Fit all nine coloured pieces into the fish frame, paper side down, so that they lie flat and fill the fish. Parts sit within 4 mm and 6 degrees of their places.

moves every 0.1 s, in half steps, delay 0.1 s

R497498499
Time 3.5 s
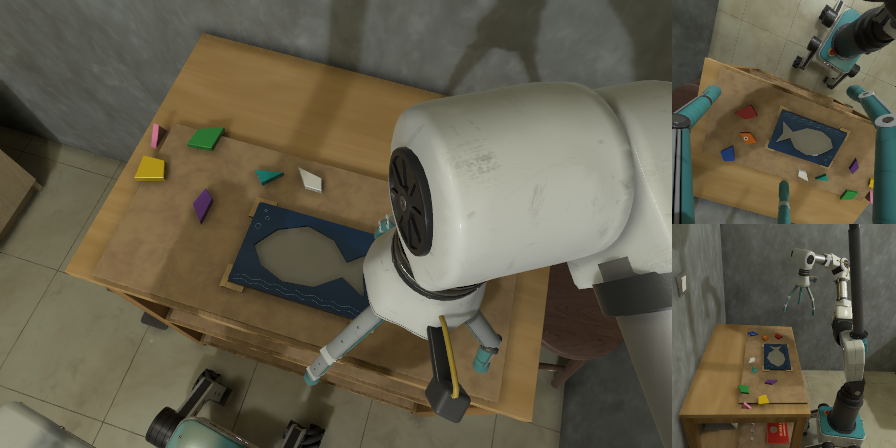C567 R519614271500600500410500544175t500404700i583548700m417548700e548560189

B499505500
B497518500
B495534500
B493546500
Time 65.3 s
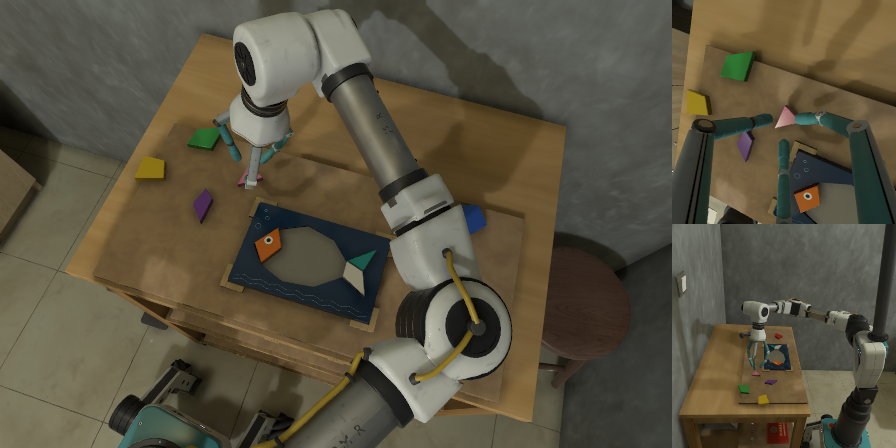C567 R469665349480598508587522455034t500477699i520511700m479512700e534618270

R480510509489468465500
R485516506492478477500
R492514501
R496506500499496494500
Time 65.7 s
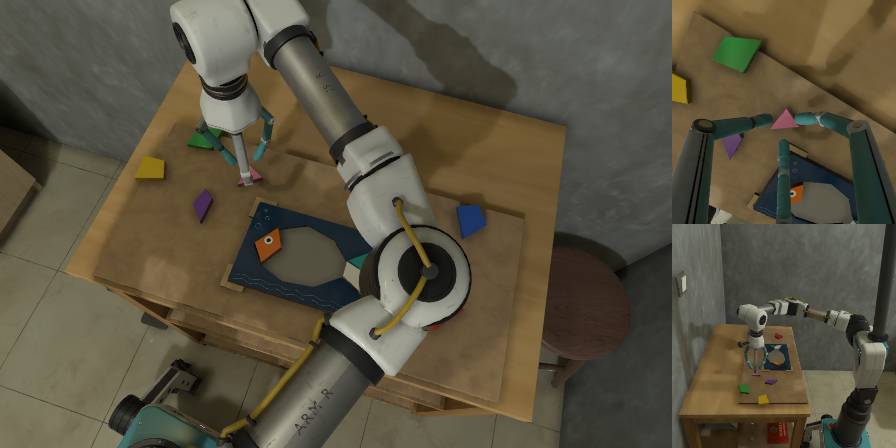C567 R467668350498600500596502471034t500477699i520511700m479512700e524611281

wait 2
R497498499
hold
R499502498
R502510495500502500500
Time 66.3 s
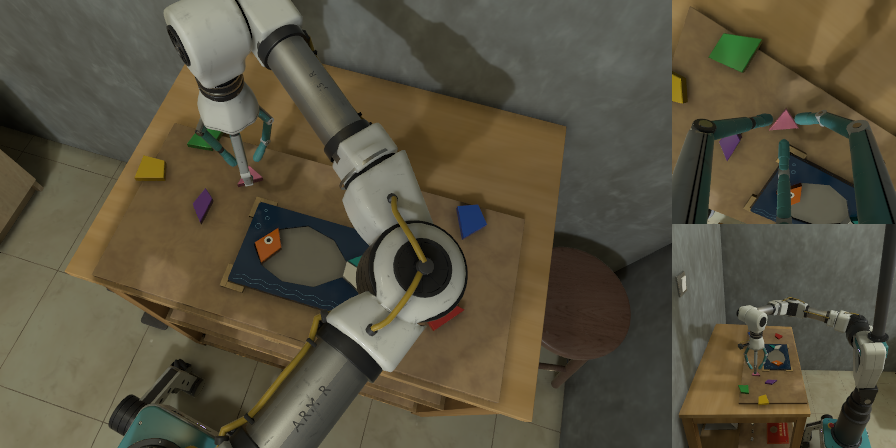C567 R467668350500600500596500472034t500477699i520511700m479512700e523611282

R502518495
R503524497
R499524498
R497522499
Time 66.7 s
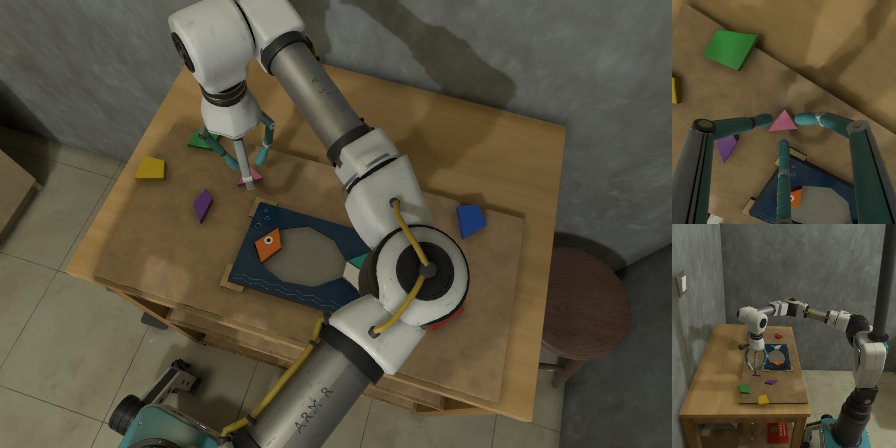C567 R468671350500600500596500471034t500477699i520511700m479512700e523612282

R497518499
R497514499
R497510499
hold
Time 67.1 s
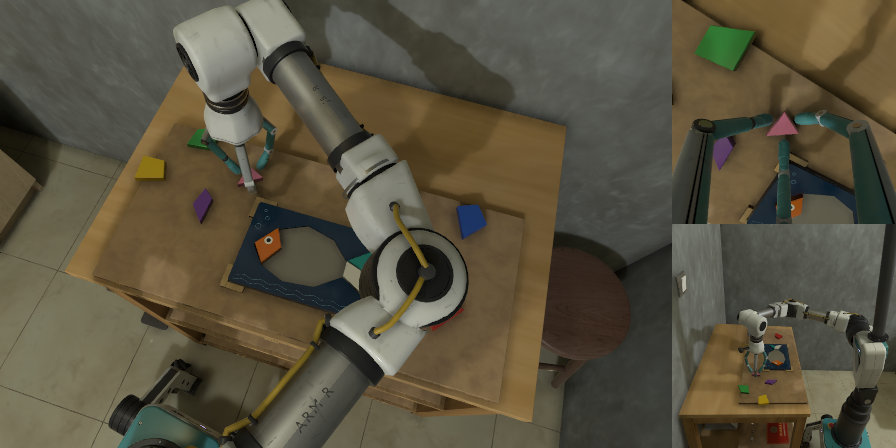C567 R468675350500600500596500471034t500477699i520511700m479512700e524614281

hold
hold
Rt500502500i497499500m503498500
Rt500508500i495498500m505497500
Rt500505500i495497500m505497500
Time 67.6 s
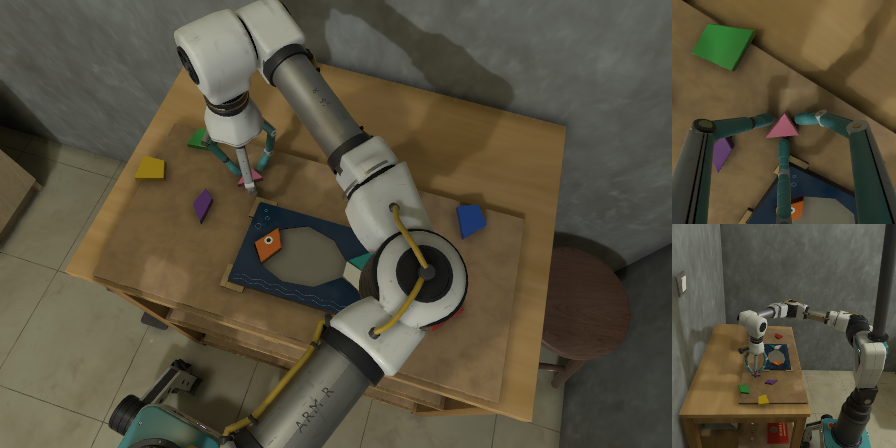C567 R468675350500600500596500471032t500477699i520511700m480511700e524615281

Rt500505500i495497500m505497500
Rt500501500i498499499m502499499
Rt500504499i494497498m506497498
R499494498500502500500
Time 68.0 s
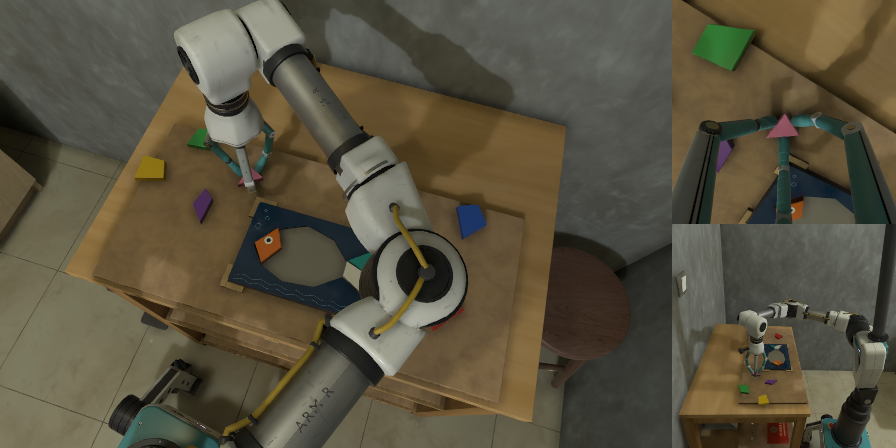C567 R468675350500600500596500471022t500483700i515509700m485509700e524615281

R499478498t500505498m506497498
R503458492500508500500t500504499
R517448479500532500500
R533448461500562500500
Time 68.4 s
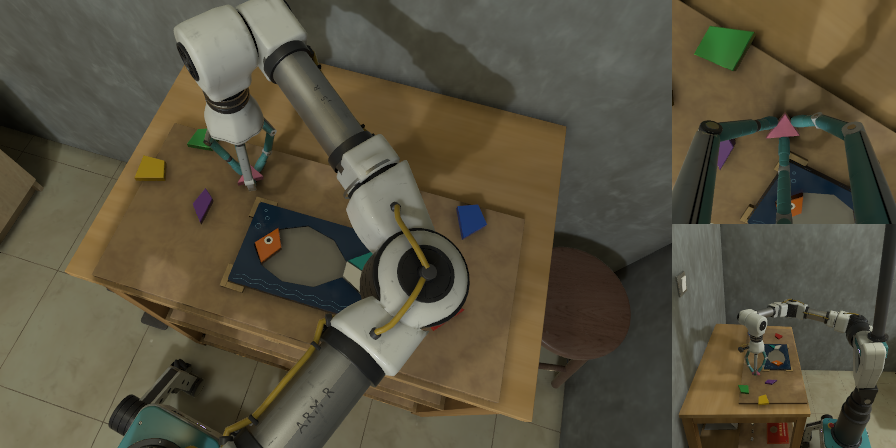C567 R468673350500600500595500470020t500484699i515509700m485509699e524613281

R550458445500588500500
R561468434500604500500
R566478430497612499500
R565484428498614501500
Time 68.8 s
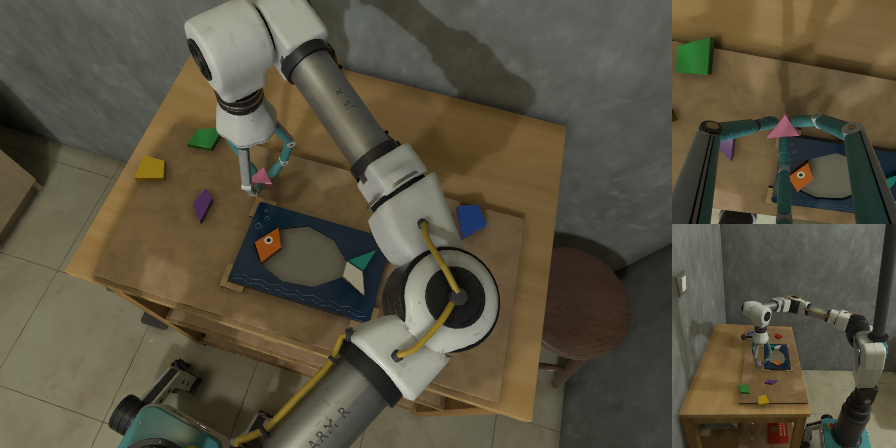C567 R476666342500600501574501433020t500484699i515509700m485509699e531611274

R564488431498614501500e554496424
R565492428500614500500
R566496430497616499500
R565500428497616499500
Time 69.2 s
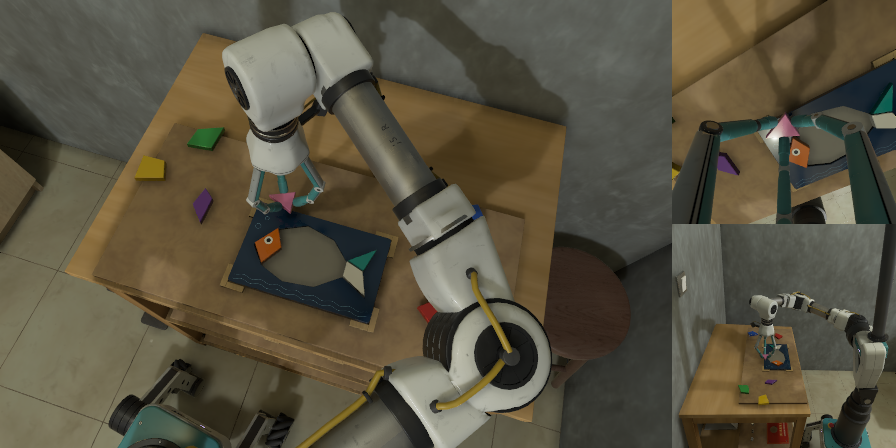C567 R487664331499600501517501402020t500484699i515509700m485509699e541610261

R564502431497614499500
R562506432497610499500
R556510439500600500500
R548514449500586500500
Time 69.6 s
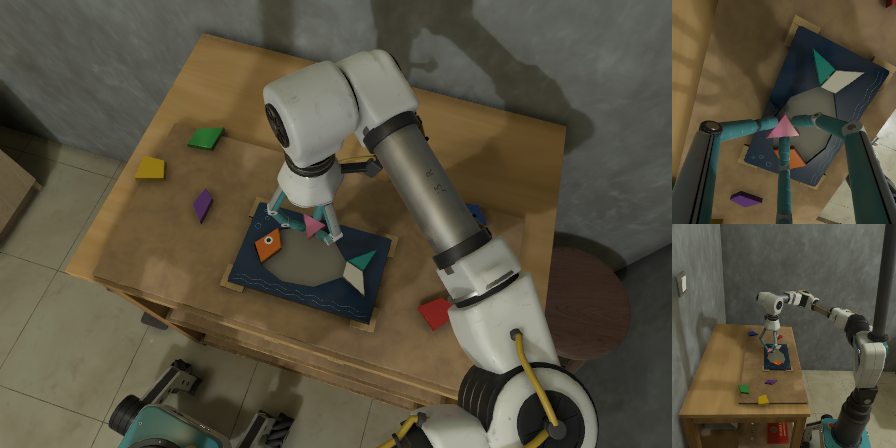C567 R499664319500600500453500412020t500484699i515509700m485509699e548611247

R535520461500564500500
R522524475497544499500
R510520487
R502510495
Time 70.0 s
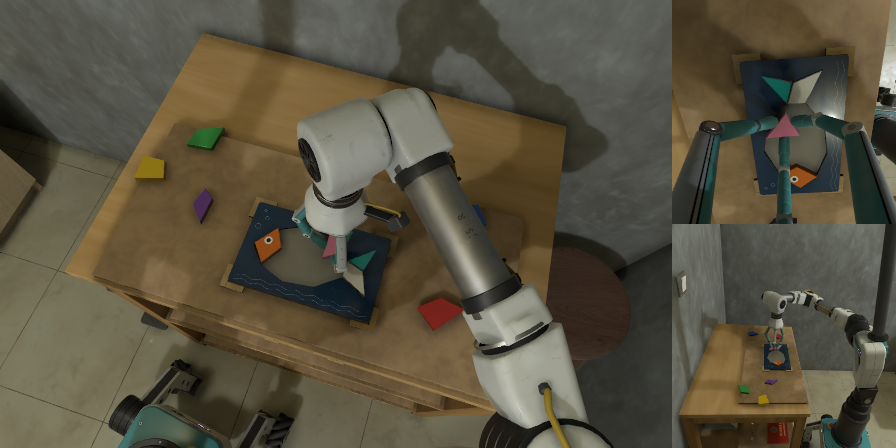C567 R506668311500600500421500439020t500484699i515509700m485509699e551613237

R497502497500502500500
R497498499
hold
hold
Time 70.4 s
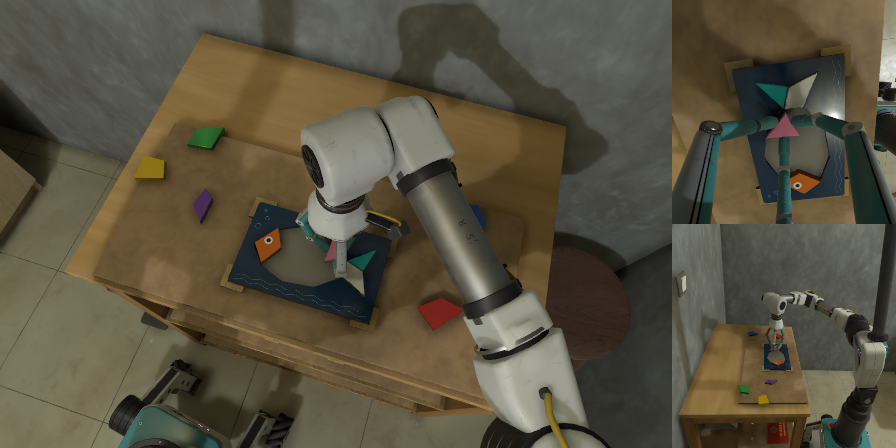C567 R506669311500600500418500442020t500484699i515509700m485509699e552613236

hold
R497500499
R497502499499500498500
R498504501e502498495
R498506501
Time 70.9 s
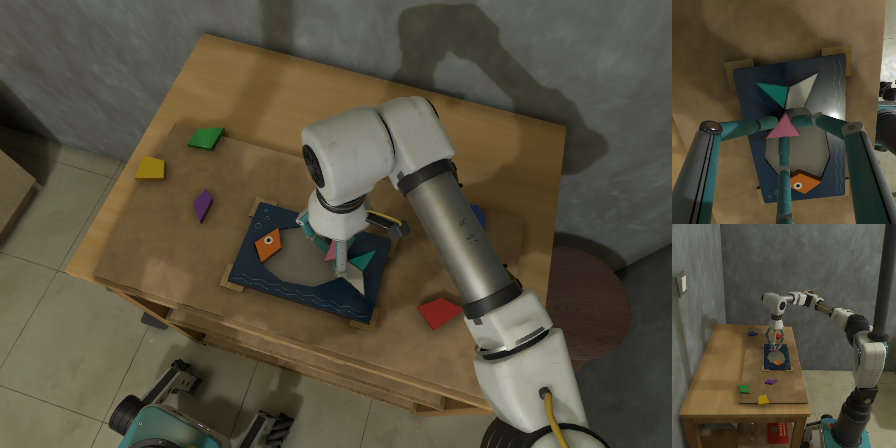C567 R507670311500600500418500442020t500484699i515509700m485509699e552614237

R498506501
R497508499
R497508499
R497506499
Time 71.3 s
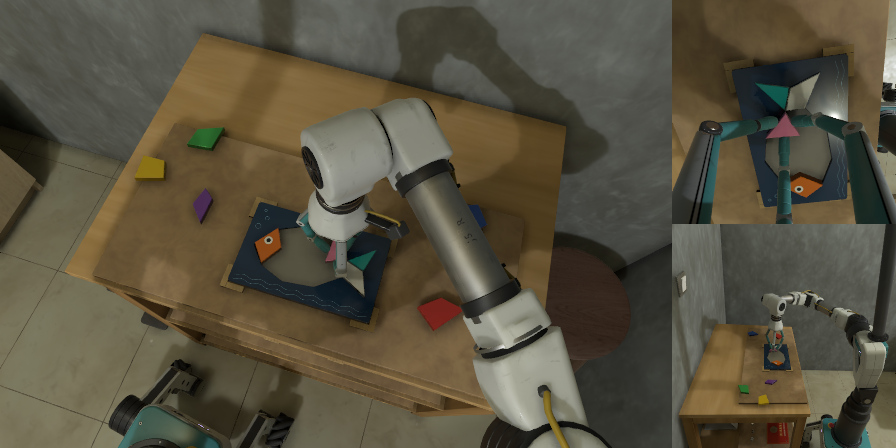C567 R507671311501600500418500442020t500484699i515509700m485509699e551613237

R497504499
R497504499
hold
hold
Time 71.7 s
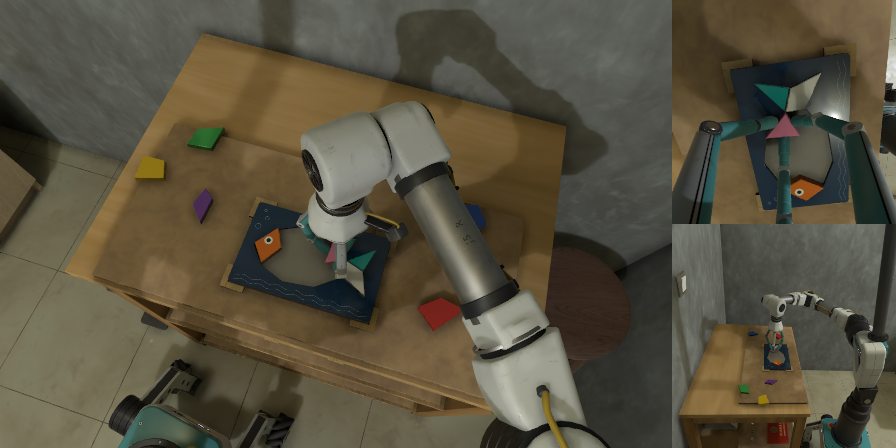C567 R507672311501600499418500442020t500484699i515509700m485509699e552614237

hold
hold
Rt500502499i497499499m502498499
Rt500499500i500500501m500500501
Ri501500500m499501500
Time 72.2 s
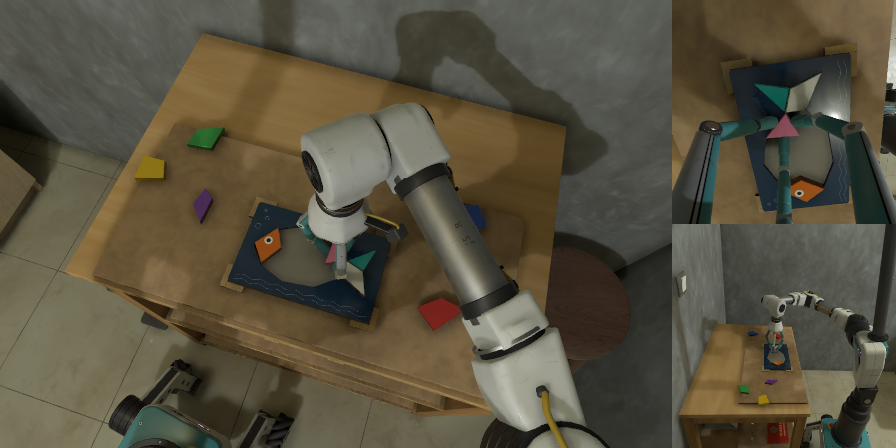C567 R507673311501600500418500442021t500484699i515509700m485509699e552614236

Rt500498500i502501500m499501500
Rt500498500i502501499m498501499
Rt500497500i502502500m498501500
Rt500492500i507504500m493504500
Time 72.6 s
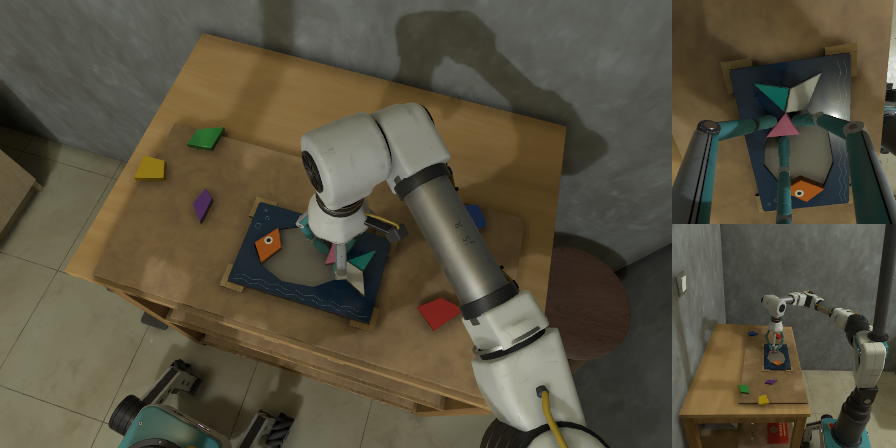C567 R507673311501600500418500442025t500482699i517510700m483510700e552614236

Rt500487500i511506500m489506500
Rt500487500i511506500m489506500
hold
hold
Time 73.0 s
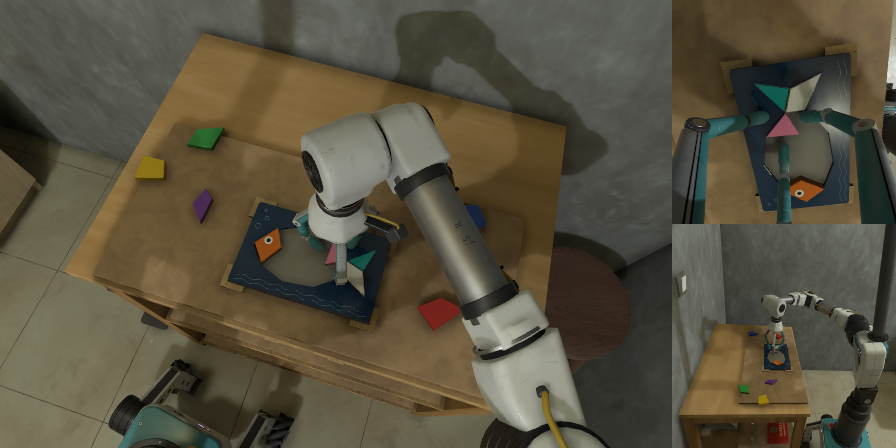C567 R507673311501600500418500442051t500468699i528516700m472516700e552614236

hold
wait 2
R499486498
R502468499
R523456507
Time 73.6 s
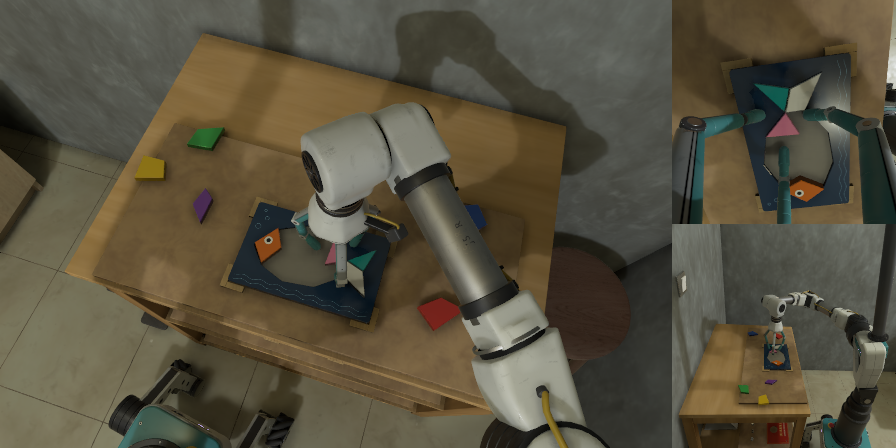C567 R507672311501600499418500442056t500465699i530517700m470517700e552614236

R558454518500498500500
R596462530500496500500
R628472538500494500500
R645482542500494500500
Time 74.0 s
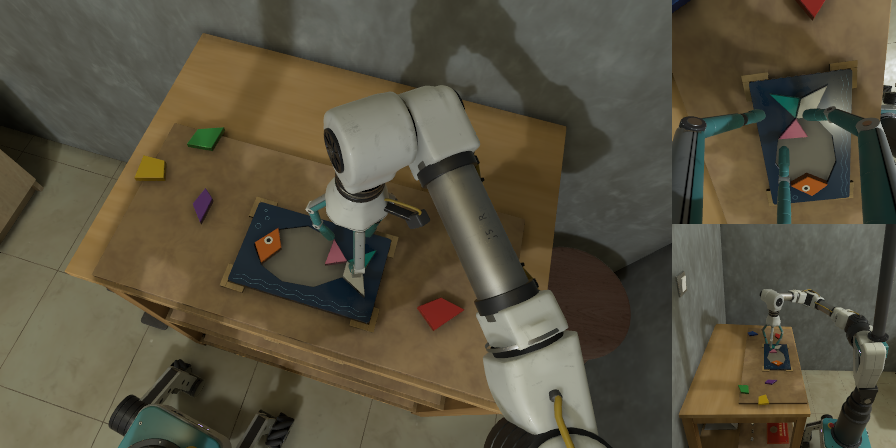C567 R515666314500600500419500442056t500465699i530517700m470517700e552611236

R652488543502494499500
R652494543502494499500
R650500544502494499500
R638504542501494497500
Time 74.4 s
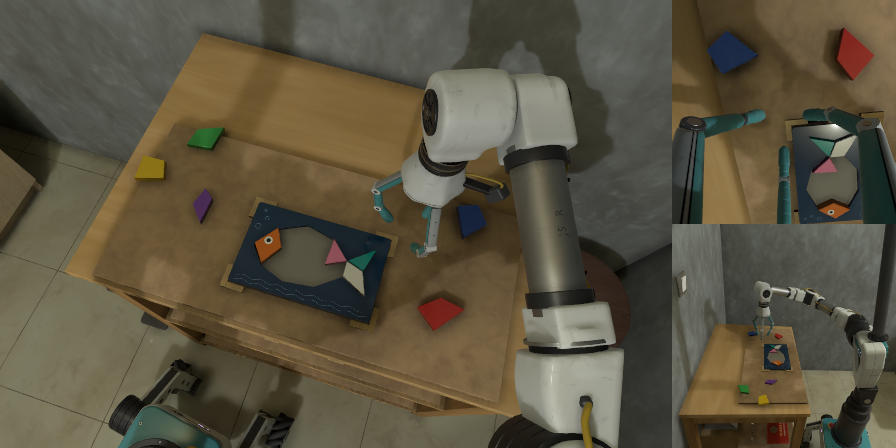C567 R540664321499600499421499439056t500465699i530517700m470517700e552611235

R623508538
R595514528503496497500
R567520519
R537522510
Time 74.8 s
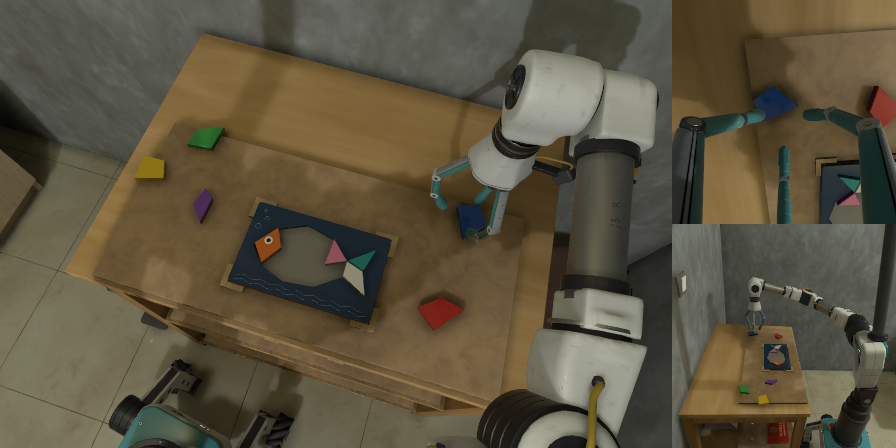C567 R562665328499600499423499437056t500465699i530517700m470517700e550610241

R515514504
hold
hold
hold
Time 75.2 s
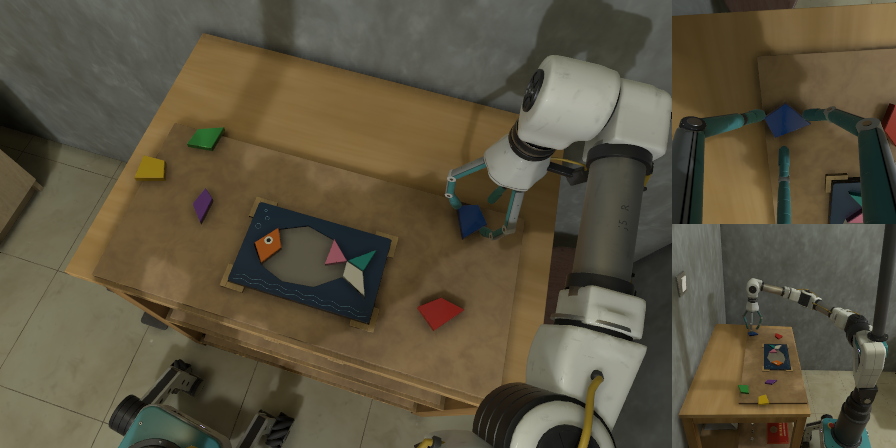C567 R567668329499600500423500436056t500465699i530517700m470517700e550611242

R497506499
R497514497
R495520498e501504502
R497522497
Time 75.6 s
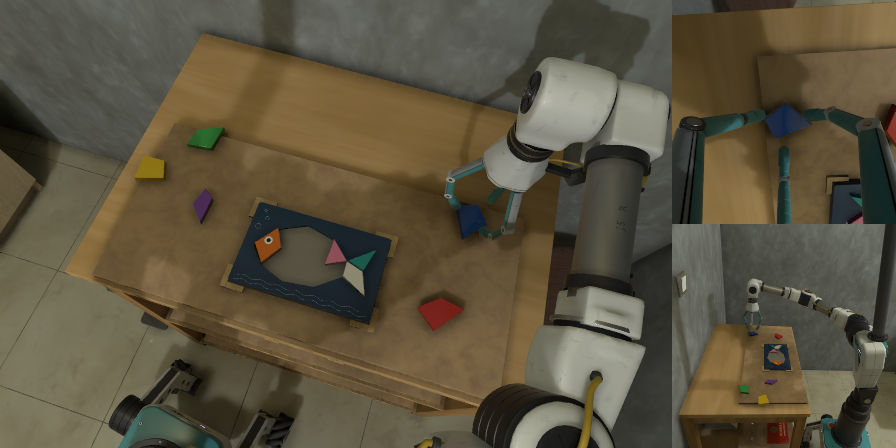C567 R567670329500600501423500436056t500465699i530517700m470517700e550612242

R497520499
R497518499
R497516499
R496510500
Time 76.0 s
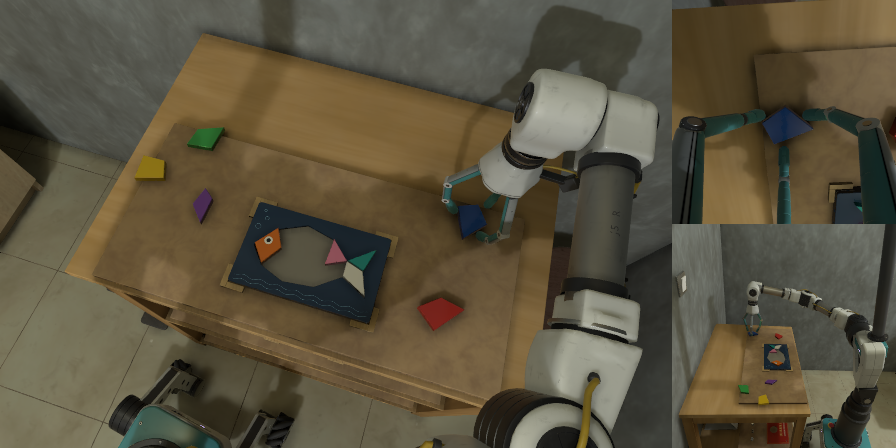C567 R567674329500600500423500436056t500465699i530517700m470517700e550612241

hold
R497500499
R497498499
hold
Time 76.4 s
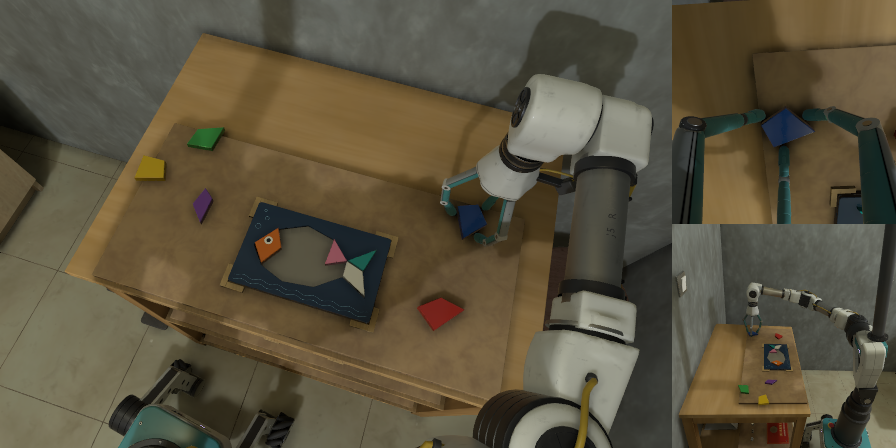C567 R567675329500600501423500436056t500465699i530517700m470517700e550613241

hold
Rt500505500i495497500m505497500
hold
Rt500505500i495497500m505497500
Rt500505500i495497500m504497500
Rt500501500i498499500m501499500
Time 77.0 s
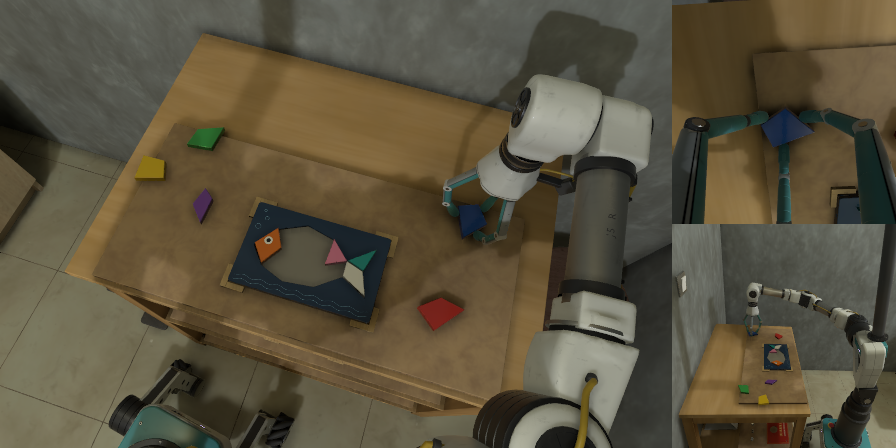C567 R567675329500600501423500436046t500470699i526515700m474515700e550613241

Rt500503499i494497498m506497498
R496486500
R495468498t500505499i494497498m507496498
R474450490500506500500
R440444478500516500500
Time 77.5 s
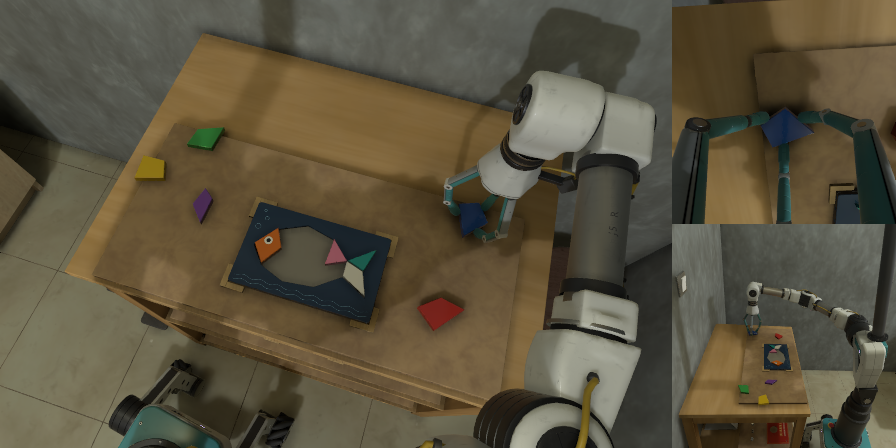C567 R566673329500600501423500436044t500471699i524514699m475514699e550613241

R402450464500528500500
R372460456499536498500
R354470450498540501500
R344480448498542501500
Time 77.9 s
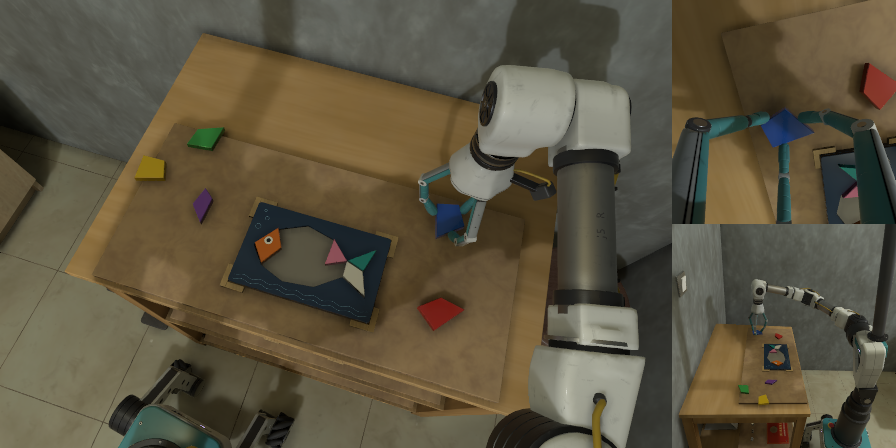C567 R551665324501600501414501449044t500471699i524514699m475514699e552611236

R342488447499544503500
R341494445499544503500
R343498444499544503500
R343502446497544503500e497500512
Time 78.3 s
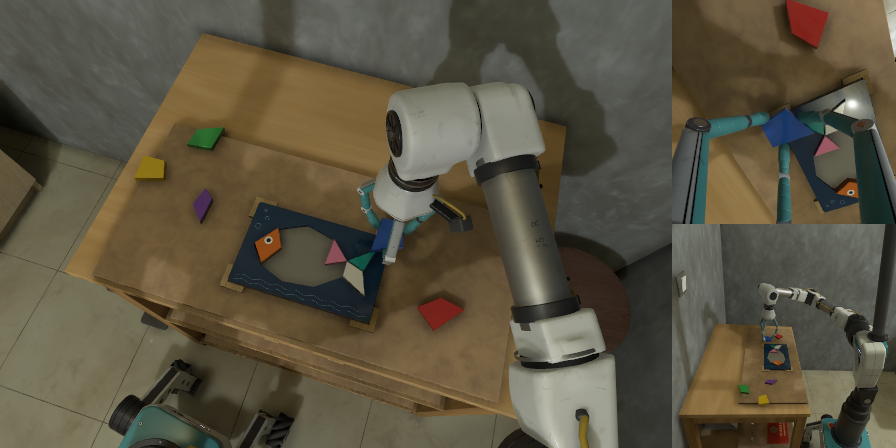C567 R525664315501600501404501472044t500471699i524514699m475514699e553611232

R354506450497540503500e495500519
R370512456497536503500e493500525
R397518464498528501500
R428526475498520501500
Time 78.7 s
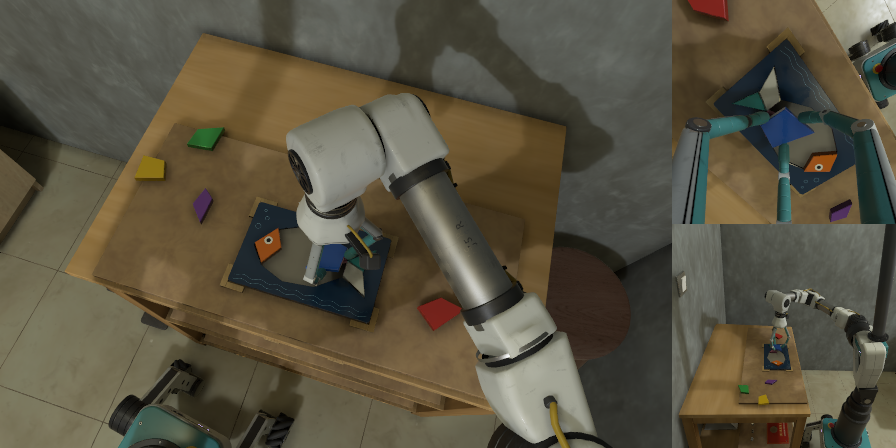C567 R502665307501600500400501494044t500471699i524514699m475514699e552611235

R457524486
R480516494
R492506497499502503500
hold
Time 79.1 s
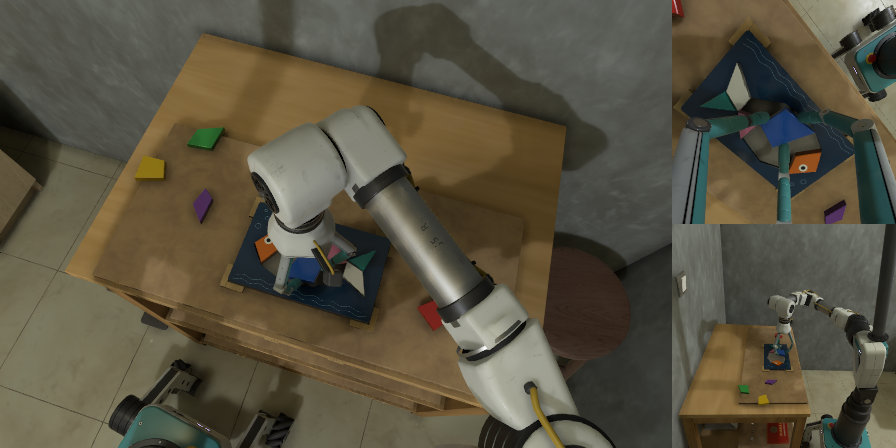C567 R495669304501600500400501501044t500471699i524514699m475514699e551612238

hold
hold
R496498500501498497500
R495500498503496497500
R495504498
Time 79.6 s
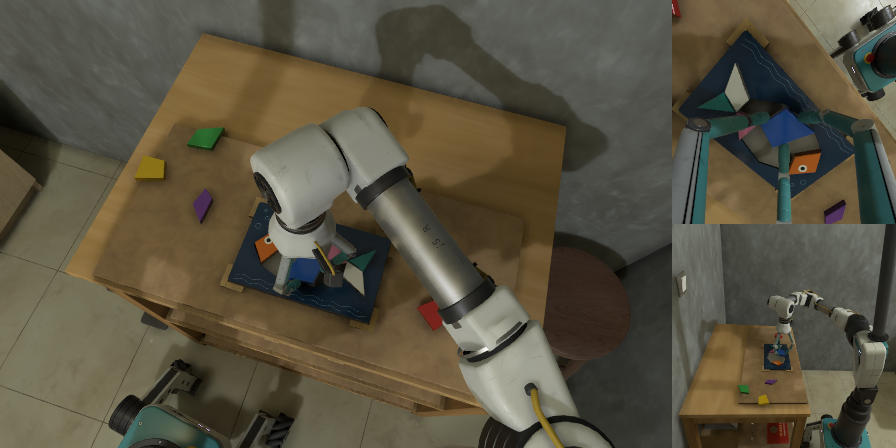C567 R495669304500600500400500501044t500471699i524514699m475514699e551612238

R497508497
R497510499
R497510499
R497508499
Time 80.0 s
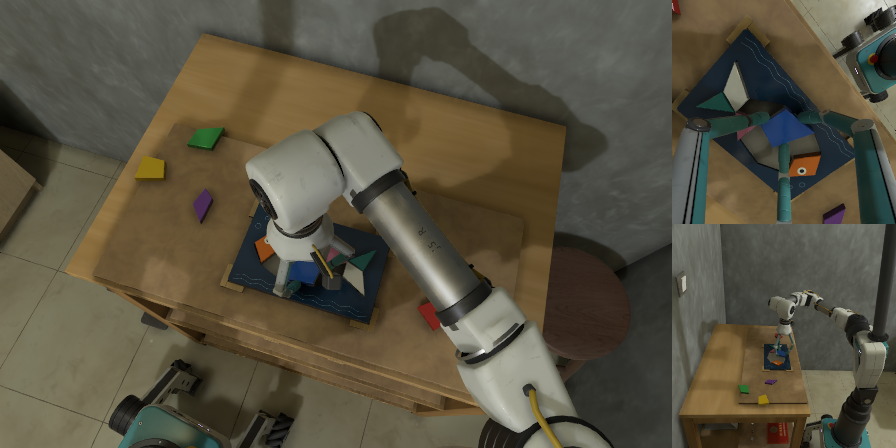C567 R494671304501600501400501500044t500471699i524514699m475514699e551613238

R497506499
R497506499
hold
R497502499
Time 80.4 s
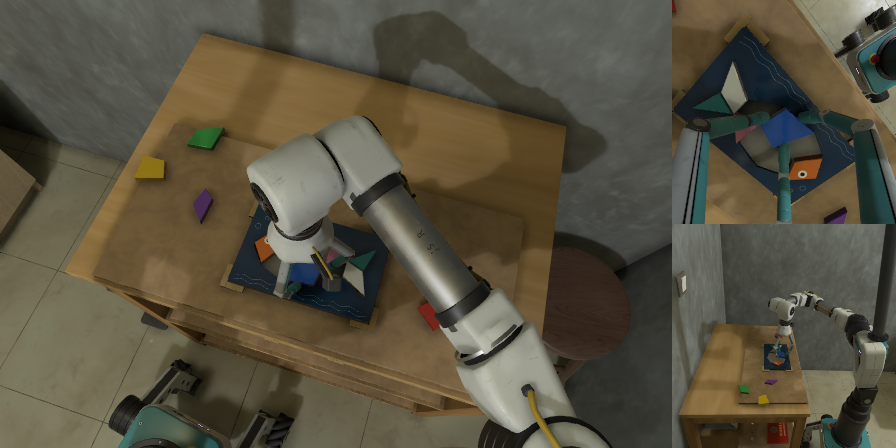C567 R494672304501600501400501500044t500471699i524514699m475514699e551613238

hold
hold
Rt500502500i498498500m503498500
Rt500501500i500500501m501500500
Rt500499500i501501500m499500500
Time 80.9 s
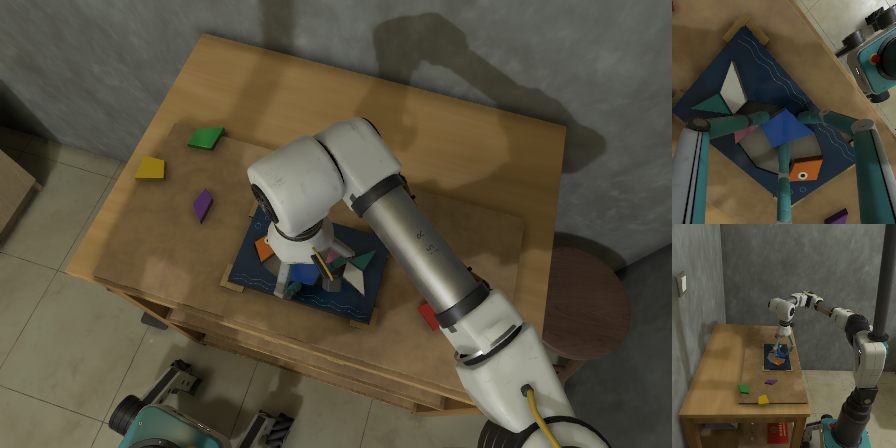C567 R494673304501600501400501500044t500471699i524514699m475514700e551614238

Rt500498500i502501500m499501500
Rt500498500m498501500
Rt500497500i503501500m498501500
Ri504502500m497502500
